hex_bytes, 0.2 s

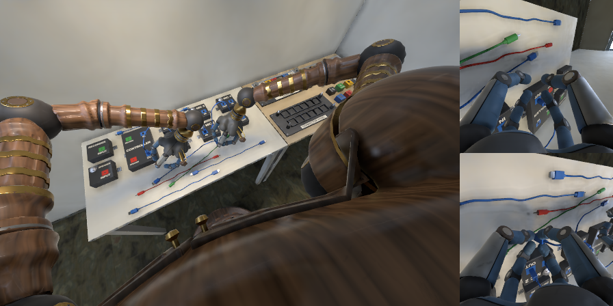R -52 698 439, -43 88 -20, -86 -34 37, 19, tips 0 -18 177, 19 -3 177, -3 20 177, -15 0 175. L -326 667 308, -65 69 -31, -15 -51 -85, 36, tips 0 28 179, 28 0 179, 0 -27 179, -28 0 179. Base. Camera 758, 0 88 47, 100 0 0

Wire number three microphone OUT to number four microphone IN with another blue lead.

7B17C87CA800800800FA68008008008008008008008008008008008008217DB7C67EF80E7EED11800800800800800800800800800800800800800800800
